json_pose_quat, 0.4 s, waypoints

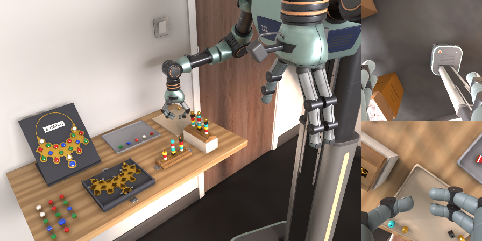R 347 -412 77, 0 0 -100, 85 -52 0, 19, tips 0 -19 129, 12 18 131, -12 18 131. L 349 383 496, 0 0 -100, 0 -100 0, 126, tips 0 75 145, 12 -74 147, -12 -74 147. Base. Camera 630 745 739, -22 -84 -49, -95 29 -8
{"right": {"position": [0.347, -0.412, 0.077], "rotation": [0.002, -0.873, -0.487, 0.000], "gripper": 0.019, "thumb": [0.000, -0.019, 0.129], "index": [0.012, 0.018, 0.131], "middle": [-0.012, 0.018, 0.131]}, "left": {"position": [0.349, 0.383, 0.496], "rotation": [0.000, 1.000, 0.000, -0.001], "gripper": 0.126, "thumb": [0.000, 0.075, 0.145], "index": [0.012, -0.074, 0.147], "middle": [-0.012, -0.074, 0.147]}, "base": [0.000, 0.000, 0.000]}

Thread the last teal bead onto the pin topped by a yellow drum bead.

{"right": {"position": [0.222, -0.455, 0.027], "rotation": [0.002, -0.852, -0.523, 0.001], "thumb": [0.000, -0.019, 0.130], "index": [0.012, 0.018, 0.130], "middle": [-0.012, 0.017, 0.131]}, "left": {"position": [0.349, 0.384, 0.496]}}
